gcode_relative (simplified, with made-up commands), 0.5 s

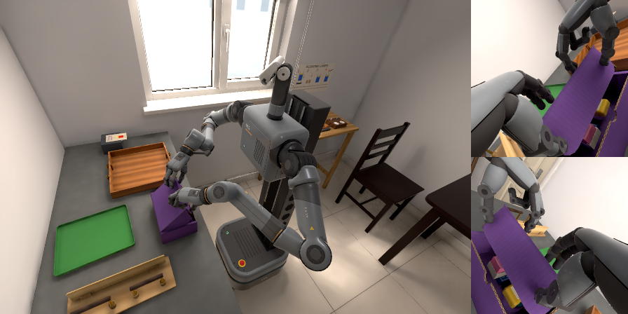R 469 -67 154, 28 19 -94, 78 53 34, 43, tips 17 18 123, 26 78 125, 6 77 124, -13 41 62. L 471 67 153, 29 -20 -94, -76 54 -35, 59, tips 17 -8 124, 27 -84 125, 6 -84 125, -13 -40 67. Base. Camera 571 632 860, -38 -68 -62, -90 43 9

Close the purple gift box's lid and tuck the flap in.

T1 G91 G1 X3.6 Y3.9 Z-8.9 A3.3 B-4.6 C13.1 S43.4
T1 M100 (thumb) -0.5 -1.3 0.2
T1 M100 (middle) 0.0 1.1 0.0
T1 M100 (ring) 0.0 -0.1 2.3
T2 G91 G1 X3.5 Y-4.2 Z-8.9 A-3.6 B-4.6 C-13.0 S57.0
T2 M100 (thumb) -0.6 -1.4 -0.1
